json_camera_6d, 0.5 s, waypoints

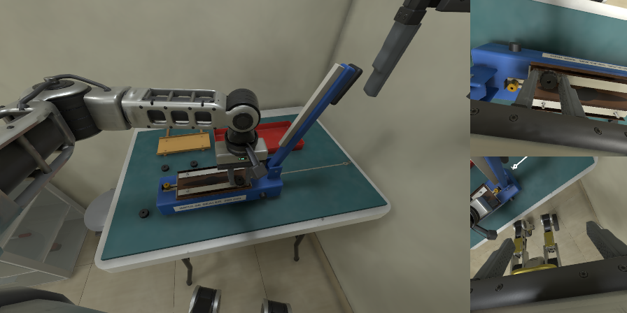R 232 -83 212, 0 68 73, 99 12 -11, 110. L 12 60 471, 0 68 73, -99 9 -9, 33. Base. Head 9 47. Camera 496, 0 -68 -73
{"right": {"position": [0.232, -0.083, 0.212], "rotation": [0.158, -0.721, 0.675, 0.987, 0.115, -0.109], "gripper": 0.110}, "left": {"position": [0.012, 0.060, 0.471], "rotation": [0.131, 0.724, -0.677, -0.991, 0.095, -0.090], "gripper": 0.033}, "base": [0.000, 0.000, 0.000], "head": [0.159, 0.818]}

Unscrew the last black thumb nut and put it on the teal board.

{"right": {"position": [0.232, -0.083, 0.212], "rotation": [0.158, -0.721, 0.675, 0.987, 0.115, -0.109], "gripper": 0.110}, "left": {"position": [0.012, 0.060, 0.471], "rotation": [-0.370, 0.678, -0.635, -0.929, -0.271, 0.252], "gripper": 0.033}, "base": [0.000, 0.000, 0.000], "head": [0.157, 0.816]}
